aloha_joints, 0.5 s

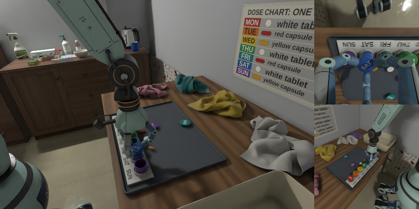R joints 18 14 130 7 27 -69, 318 -115 840, 0 0 -100, 71 71 0, 37, tips 0 -27 132, 22 13 133, -23 13 133. Torso joints 209. Camera 157 -511 1220, 47 74 -48, 83 -56 -6
[0.322, 0.237, 2.264, 0.117, 0.476, -1.206, 0.26, 0.000, -0.027, 0.132, 0.022, 0.013, 0.133, -0.023, 0.013, 0.133, 0.209]

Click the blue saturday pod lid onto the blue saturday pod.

[0.316, 0.279, 2.266, 0.126, 0.431, -1.210, 0.16, 0.000, -0.019, 0.128, 0.011, 0.007, 0.126, -0.011, 0.006, 0.125, 0.209]
